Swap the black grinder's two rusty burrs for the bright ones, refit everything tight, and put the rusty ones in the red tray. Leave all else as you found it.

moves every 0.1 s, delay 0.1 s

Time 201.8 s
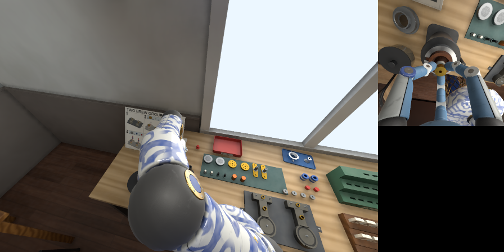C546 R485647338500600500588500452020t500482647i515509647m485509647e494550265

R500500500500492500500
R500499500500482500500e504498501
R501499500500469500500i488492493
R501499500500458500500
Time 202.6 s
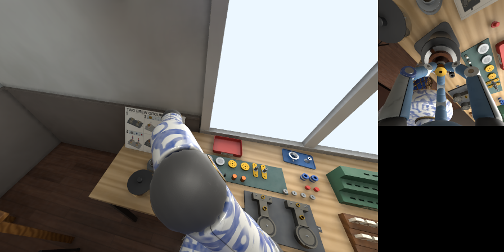C546 R485646339500600500594500534019t500482647i515508646m485509646e502546268

R501500500500442500500
R501499500499442500500
R501499500499442500500
R501499500500443500500e510496505
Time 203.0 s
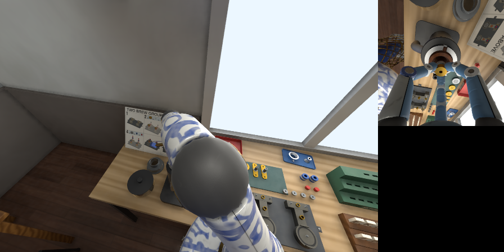C546 R485647339500600500536500593018t500483646i515509646m486509646e508543272

R501499500500443500500
R501500500500442500500
R501499500499442500500
R501499500499442499500
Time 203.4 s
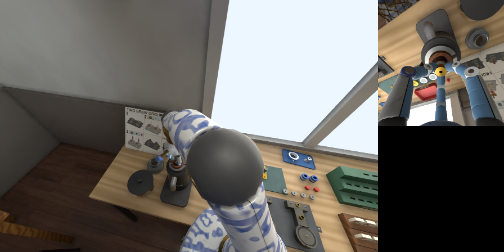C546 R485647338500600500454500589018t500483646i515509646m486509646e513542274

R501500500500442499500
R501499500500442500500e507499503
R501499500499442500500
R501500500499442500500
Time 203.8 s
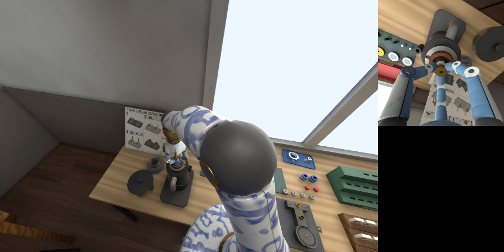C546 R485646338500600500403500523018t500483646i515509646m486509647e517541276

R501499500500442500500m519490489
R501499500500442500500
R501499500500443499500
R501499500500444499500e504500503
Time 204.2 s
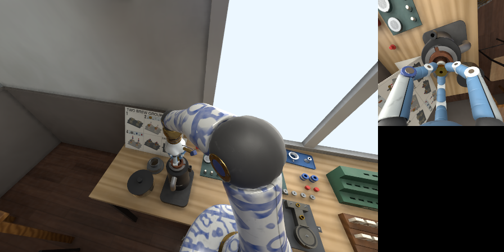C546 R485646338500600500419500441018t500483646i514509646m485509647e520541278

R500499500500449500500
R501499500499457500500
R501499500500468500500
R501500500500478500500
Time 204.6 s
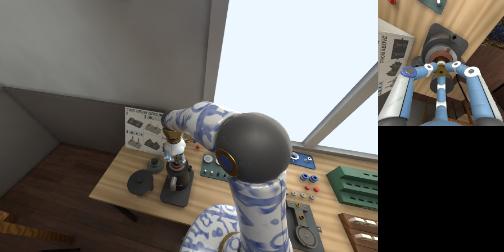C546 R485646338500600500480500402018t500484646i514510646m485510647e522541280

R501499500500488500500
hold
hold
R501500500500501500500t500511495i487491492m515492492
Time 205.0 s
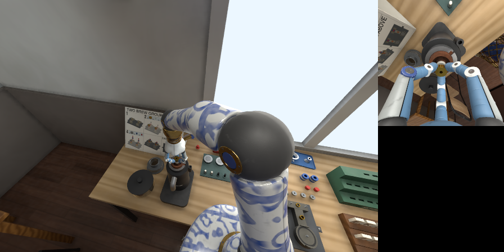C546 R485646338500600500502500400018t500484646i514510646m485509647e523540280

R501500500500502500500t500504499i495497498m505497498
R501499500500504500500t500499500i501500500m499500500
R500500500500506500500t500499500i501501500m499500500
R500500500500512500500t500498500i502501500m499501500
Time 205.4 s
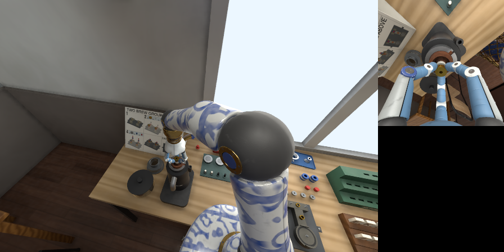C546 R485646339500600500499500400020t500482647i515510646m484510647e523540280

R500500500500519500500t500498500i502501500m499501500
R500500500500531500500t500494500i505503500m495503500
R500500500500542500500i504502500m495502499
R500499499500551500500i504501500e491500494
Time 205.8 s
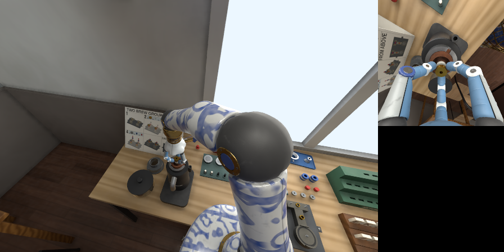C546 R485646339500600500470500404027t500479647i518511646m482512647e522541280

R500499499500555500500m499500500
R500500499500557500500
R500500501500557500500
R500500500501557500500
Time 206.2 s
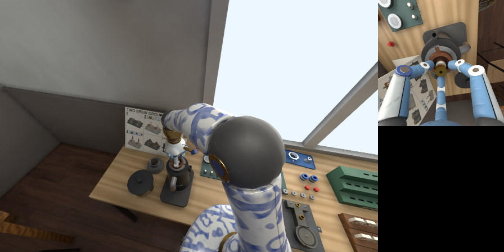C546 R485646338500600500411500454034t500475647i521512646m478513647e519541278

R500500500501557500500
R500500500500557500500e490502494
R500500500500557500500
R500500500500557500500
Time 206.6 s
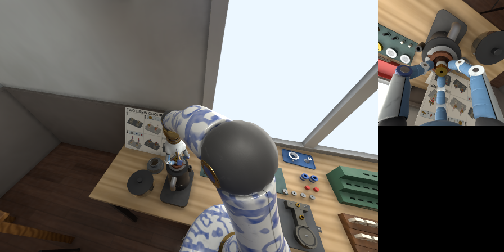C546 R485646338500600500407500536034t500475647i521512646m479513647e516541276

R501499500501557500500
R500499500501557500500e489502493
R500500500500558500500
R500500500500558501500
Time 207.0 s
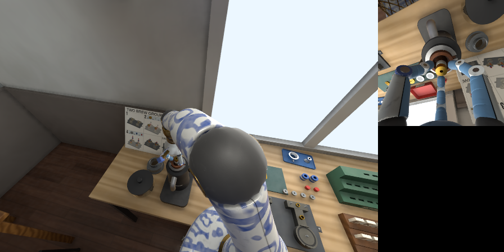C546 R485646338501600500464500593034t500475647i521512646m479513647e512542274

R501500500501557501500
R500500499501557500500e486505492
R500500499500557500500
R499500500500557500500
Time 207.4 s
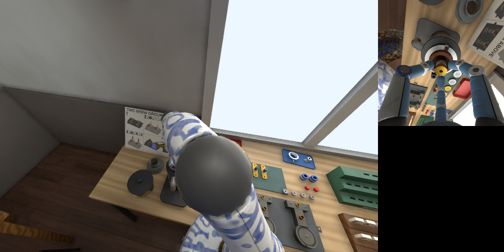C546 R485646338500600500547500588034t500475647i521512646m479513647e507544271

R501500500500557500500
R500499500501557500500e482508491
R500500500501556500500
R500500499500550500500
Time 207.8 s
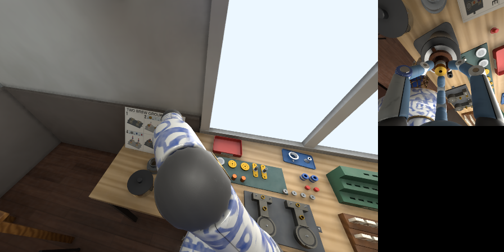C546 R485646338500600500597500523034t500475647i521512646m479513647e501546268

R500500500500542500500
R500499500500532500500
R500500500500522500500
R501500500500511500500
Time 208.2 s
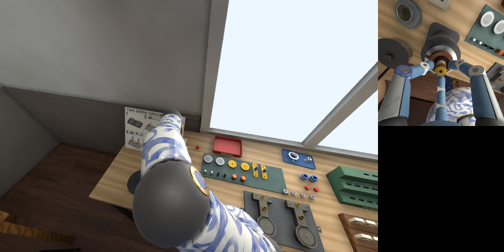C546 R485646338500600500592500461034t500475647i521512646m479513647e495550265

hold
hold
hold
Rt500505500i496498500m505497500
hold
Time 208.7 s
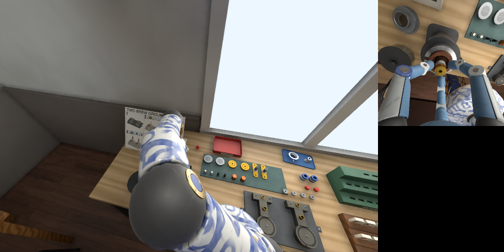C546 R485646338500600500588500452034t500475647i521512646m479513647e494550265

Rt500505500i496498500m505496500
Rt500505500i496498500m505496499
Rt500501499i496498500m505497499
R500500500t500500499i496497500m501499499
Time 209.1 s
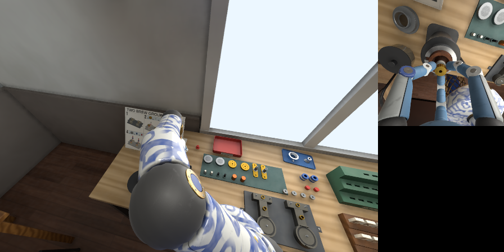C546 R485646338500600500588500452023t500480647i517510647m484509647e494550265

Rt500502499i499499499m502499499
Rt500509497i493496496m509495496
Rt500513495i488493493m515492492
Ri487492493m515491492
R500499500500496500500m514491492
R501499500500487500500
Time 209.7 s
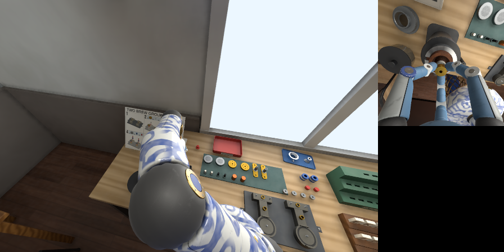C546 R485647338500600500588500452019t500482646i515509646m486509647e494550265

R501499500500475500500e506496501
R500499500500463500500
R500500500500454500500
R500500500500447500500t500513494i486491492m516491491
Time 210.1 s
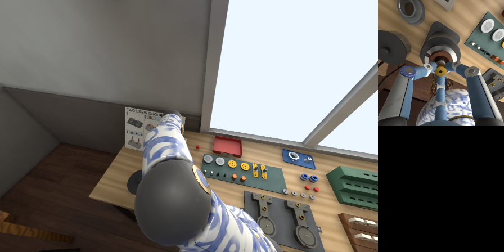C546 R485646338500600500599500485019t500482646i515509646m485508646e497549266

R500499500500443500500t500514494i484490491m517490490
R500499500500442500500t500516492i483489489m519489488
R500499500500442500500e514495507
R500499500499443500500t500515493m519488488
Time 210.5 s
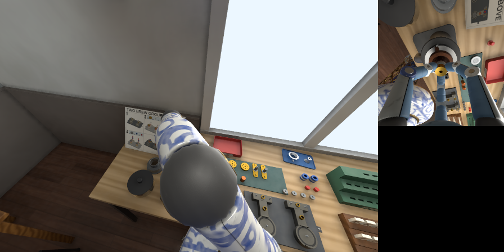C546 R485646338500600500578500562018t500483646i515509646m486508646e505545270

R500499500499442500500
R500499500500442500500
R500499500500442500500
R501499499500443500500e509497505
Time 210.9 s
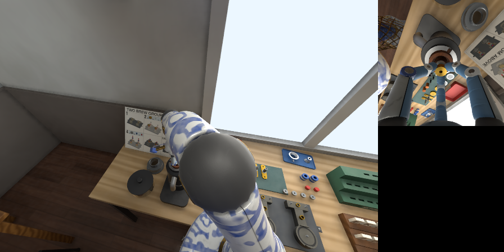C546 R485646338500600500505500600018t500483646i514509646m486508646e510543272

R501499500499443500500
R500499500499442499500
R500499500500442500500
R501499499500442500500
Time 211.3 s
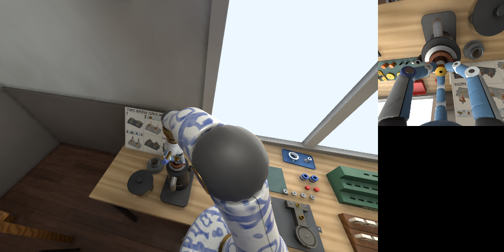C546 R485646338500600500428501569018t500483646i515509646m486508646e514542275

R501499499500442500500
R501499500499442499500e505499503
R501499500499442499500
R501499500500443500500
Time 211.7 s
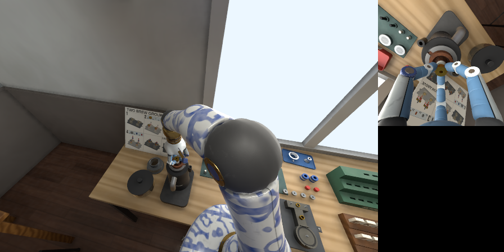C546 R485646338500600500400500491018t500483646i514509646m486508646e518541277

R501499500500443500500
R501499500500442500500
R501499500499446500500
R501499500499453500500
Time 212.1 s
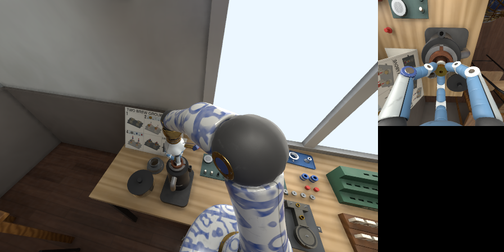C546 R485646338500600500441500419018t500483646i514509646m485508646e522541279

R501499500500462499500e502500501
R501499500500473500500
R501500500500484500500
R501500500500493500500t500512494i486490492m517490490
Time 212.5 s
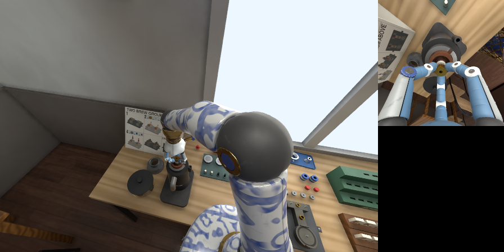C546 R485646338500600500495500400018t500483646i514509646m485508646e523540280

Rt500514494i484489491m519489489
Rt500515493i484488490m520489488
hold
Rt500508497i491494496m510494495
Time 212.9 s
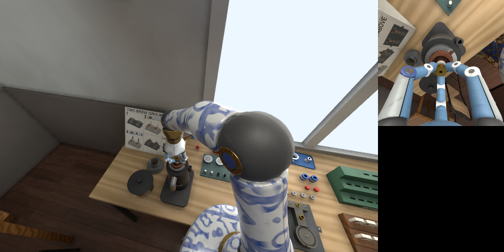C546 R485646338500600500501500400018t500483647i514509646m486508646e523540280

R501499500500501500500t500500499i499500500m500499500
R501499500500503500500t500499500i501501500m499500500
R501500500500504500500t500498500m499500500
R500500500500508500500t500498500i502501500m499500500
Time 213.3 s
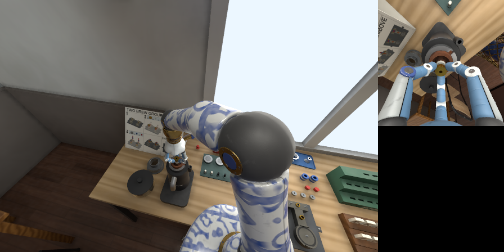C546 R485646338500600500499500400021t500481647i515510646m484509647e523540280

R500500500500515500500t500497500i502501500m498501500
R500500500500526500500t500495500i505503500m495503499
R500500500500537500500i504502500
R500500500500546500500
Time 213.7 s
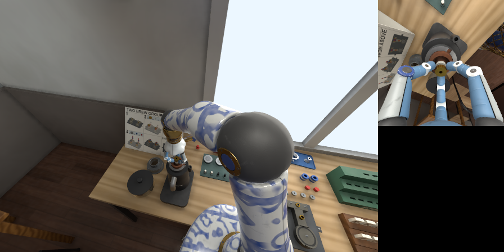C546 R485646338500600500477500403027t500478647i518511646m481511647e523540280

R500500500500553500500i502500500e491501495
R500500500500557500500
R500499500501557500500
R500499500501557500500
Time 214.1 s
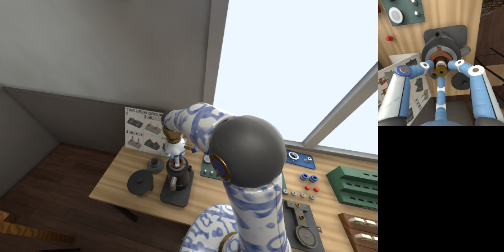C546 R485646338500600500417500445034t500475647i521512646m478513646e520541278

R500500500500557500500
R500500500500557501500
R500500500500557500500e490501494
R500500499500557500500
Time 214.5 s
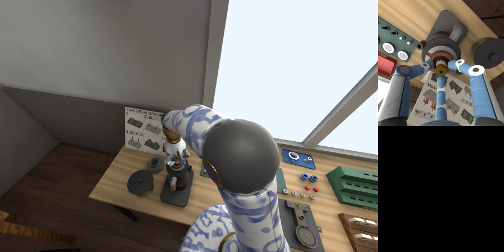C546 R485646338500600500403500525034t500475647i521512646m478513646e517541276

R500500500501557500500
R501500500501557500500
R500499500500557501500e489503493
R500500500500558501500
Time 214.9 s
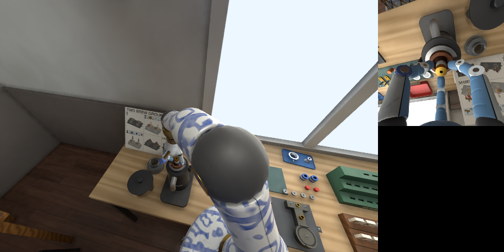C546 R485646338500600500455500589034t500475647i521512646m478513646e513542274

R500500500500558500500
R501500500500557500500
R500500500501557500500
R500500499501557500500e485506491
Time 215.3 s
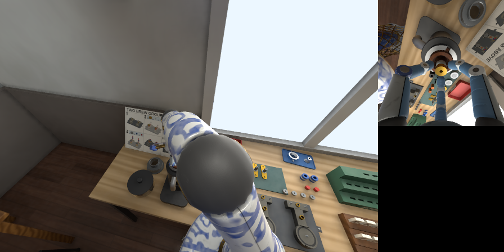C546 R485646338500600500537500593034t500475647i521512646m478513646e508543272

R500499499500557500500
R500499500500557500500
R500500501500557500500
R500500500500553500500e482509492
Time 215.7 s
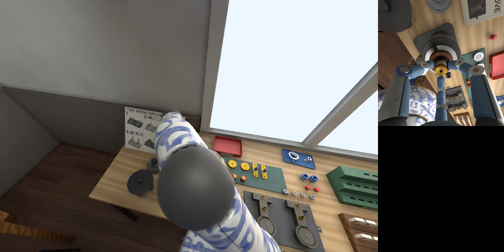C546 R485646338500600500594500534034t500475647i521512646m478513646e502546268

R500500499501547500500
R500500499501537500500
R500500500500527500500
R500500501500517500500
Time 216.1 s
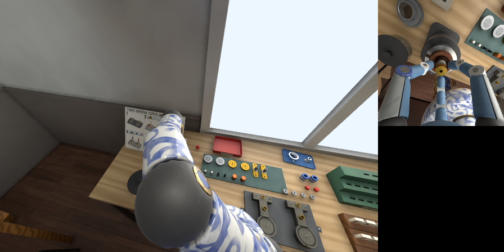C546 R485646338500600500594500466034t500475647i521512646m478513646e496549265

hold
hold
hold
hold
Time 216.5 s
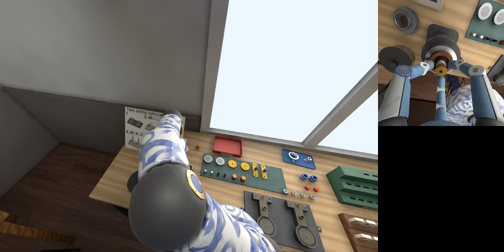C546 R485646338500600500588500452034t500475647i521512646m478513646e494550265

Rt500506500i496498500m504498500
hold
Rt500506499m504498500
Rt500506500i496498500m504498500
Rt500501500i496498500m504498500
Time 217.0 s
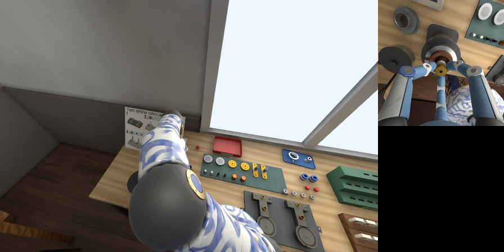C546 R485646338500600500588500452025t500481647i518511646m481511646e494550265

Ri496498500m504498500
Ri501500500m501499500
Rt500508497i494496497m506496497
Rt500514494i487492493m513492493
Ri486492493
R501500499500496500500
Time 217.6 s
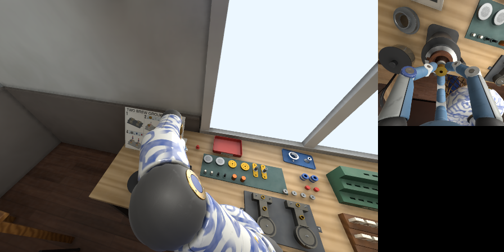C546 R485646338500600500588500452019t500483647i515509646m485509646e494550265

R501499499500487500500
R501499500499475500500i487492493m513493493
R501500500499463500500t500514493i485491491m514492491
R501500500500453500500t500515493i483490490m516491491
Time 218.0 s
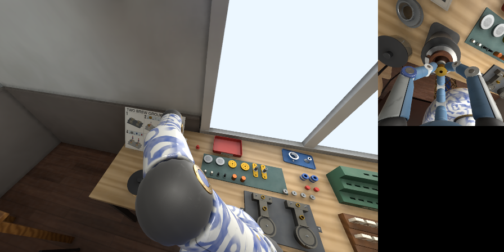C546 R485646338500600500597500476019t500483647i515509646m485508646e496549266

R501499500500446500500t500516493i483489490m517491490e515492506
R501499500500443500500t500516492
R501499500500442500500
R501499500500442500500
